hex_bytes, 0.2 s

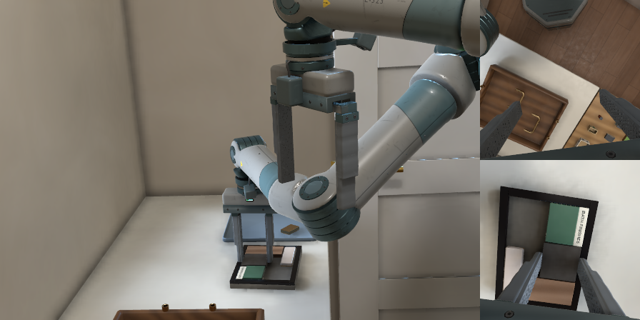R -9 675 1407, 0 100 0, -98 0 17, 59. L 84 308 855, 0 100 0, 50 0 -86, 128. Base. Camera 706, -2 29 96, 100 7 0

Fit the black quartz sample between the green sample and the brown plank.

8057FF8018008008006BF800800800800800800000800800800
